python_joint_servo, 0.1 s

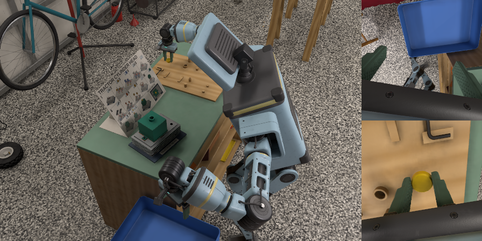R joints 112 66 -98 47 96 -81 -89, 497 -676 68, 1 0 -100, 93 -36 1, 33. L joints 96 87 -46 107 97 -115 65, 374 511 257, 0 0 -100, 70 -72 0, 110. Torso joints 425. Base. Camera 277 1221 1399, 6 -71 -70, -100 -5 -4
right.servo_j([1.952, 1.157, -1.707, 0.821, 1.679, -1.419, -1.546])
right.gripper.move(0.033)
left.servo_j([1.674, 1.512, -0.804, 1.859, 1.685, -1.999, 1.138])
left.gripper.move(0.110)
torso.move(0.425)
base.move(0.000, 0.000, 0.000)

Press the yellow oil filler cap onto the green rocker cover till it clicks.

right.servo_j([1.983, 1.217, -1.687, 1.069, 1.634, -1.451, -1.422])
right.gripper.move(0.023)
left.servo_j([1.674, 1.512, -0.805, 1.858, 1.684, -1.998, 1.137])
